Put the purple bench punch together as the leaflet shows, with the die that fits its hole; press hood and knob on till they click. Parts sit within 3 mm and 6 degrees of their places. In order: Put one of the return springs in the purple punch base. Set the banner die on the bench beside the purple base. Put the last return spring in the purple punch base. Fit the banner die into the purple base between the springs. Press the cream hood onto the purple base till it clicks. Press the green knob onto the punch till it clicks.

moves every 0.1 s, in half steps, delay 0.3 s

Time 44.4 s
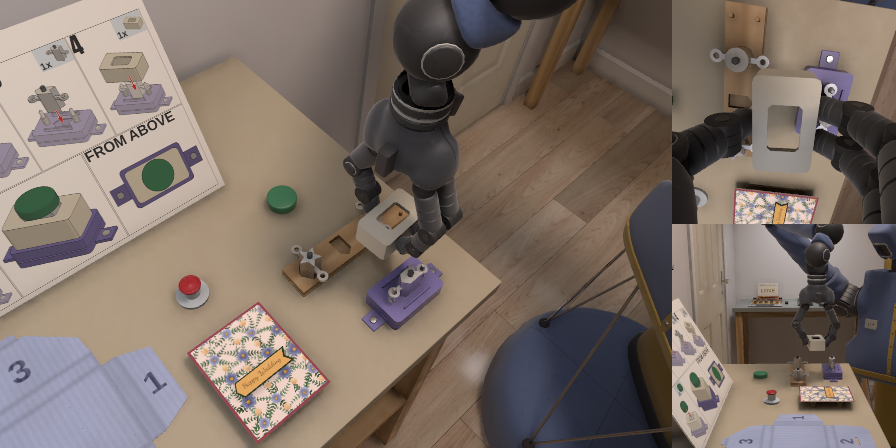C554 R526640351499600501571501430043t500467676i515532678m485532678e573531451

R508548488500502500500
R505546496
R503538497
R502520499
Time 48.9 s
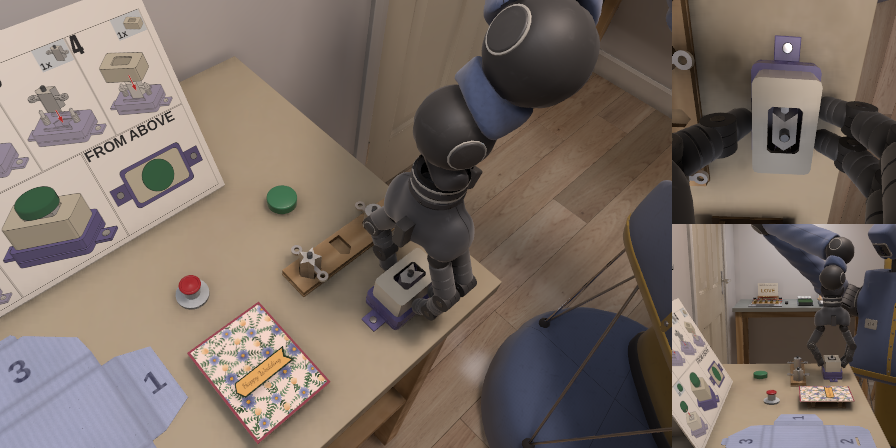C554 R532657342500600499567499426049t500464676i515535678m485535678e563540445

R488428512
R469422529t500499500e535466515
R440444553502502499500e528478523
R417474574e512498527
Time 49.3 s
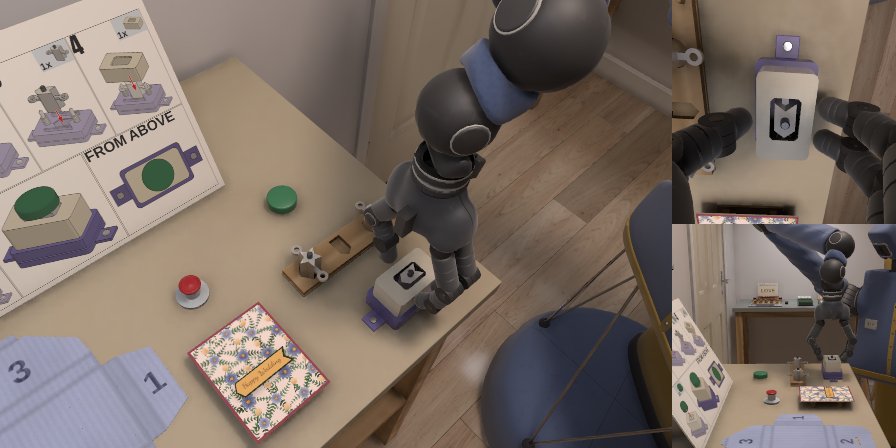C554 R532651342500600499567499426052t500462676i515537678m485537678e565538445

R402496585502504499500e500510530
R400500586
R403498587503502503500
R406500584503502503500
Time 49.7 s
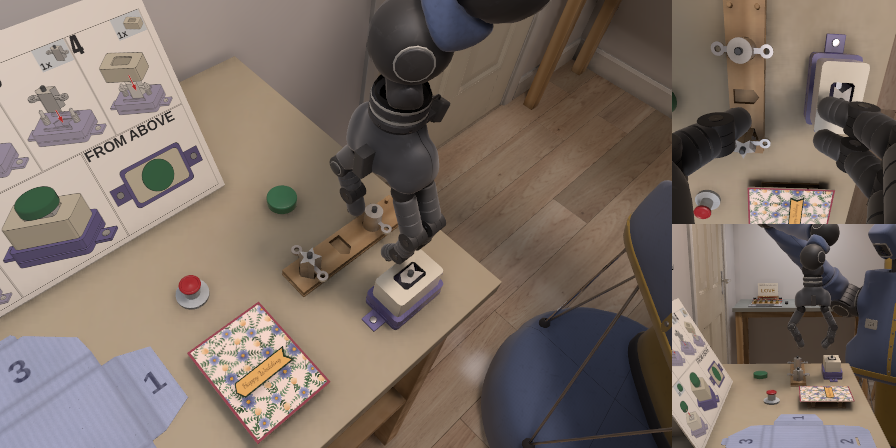C554 R518642355501600499566499425053t500461676i515537678m485537678e570533450

R417506574e491514509
R431520561503504501500e486518504
R454538540e480524505
R478554519
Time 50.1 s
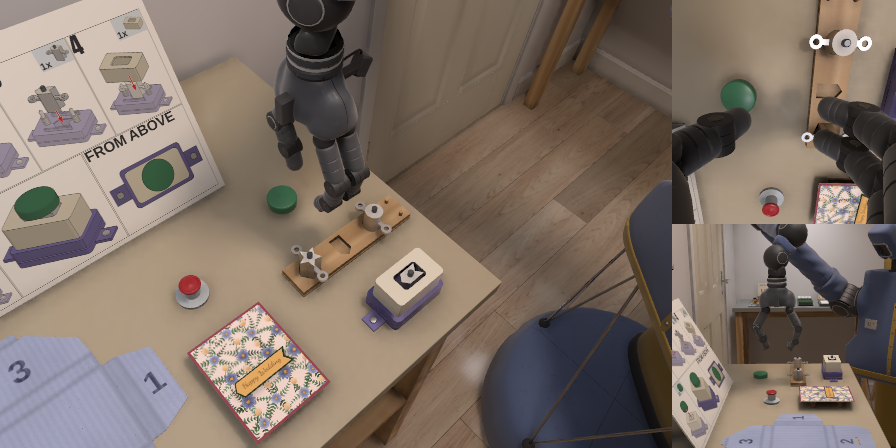C554 R497642372501600499565499424053t500461676i515537678m485537678e570536455

R494554505
R500544500
R502524499
hold
